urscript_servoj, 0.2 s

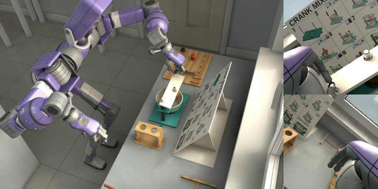R joints 148 99 -79 115 93 -86 12, 405 -429 253, 0 -1 -100, 100 8 0, 68, tips 15 5 125, 24 88 126, 6 88 125, -10 40 66. L joints 130 40 -83 108 65 -84 69, 573 95 171, -2 -3 -100, -100 0 2, 3, tips 17 -33 107, 18 -58 108, 7 -44 68, -10 -41 60. Torso joints 306. Base. Camera 930 -969 1287, -31 59 -75, 92 38 -8
servoj([2.5787, 1.7250, -1.3795, 2.0098, 1.6309, -1.5080, 0.2144]) # right
rq_move(75) # right
set_thumb([0.015, 0.005, 0.125]) # right
set_index([0.024, 0.088, 0.126]) # right
set_middle([0.006, 0.088, 0.125]) # right
set_ring([-0.010, 0.040, 0.066]) # right
servoj([2.2656, 0.6944, -1.4492, 1.8823, 1.1289, -1.4651, 1.1997]) # left
rq_move(247) # left
set_thumb([0.017, -0.033, 0.107]) # left
set_index([0.018, -0.058, 0.108]) # left
set_middle([0.007, -0.044, 0.068]) # left
set_ring([-0.010, -0.041, 0.060]) # left
set_torso([0.306])
set_base([0.000, 0.000, 0.0000])

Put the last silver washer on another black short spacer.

rq_move(76) # right
set_ring([-0.010, 0.040, 0.065]) # right
servoj([2.2548, 0.6972, -1.4534, 1.8889, 1.1185, -1.4596, 1.2050]) # left
rq_move(255) # left
set_thumb([0.017, -0.035, 0.106]) # left
set_index([0.018, -0.055, 0.107]) # left
set_middle([0.007, -0.044, 0.067]) # left
set_ring([-0.010, -0.042, 0.059]) # left
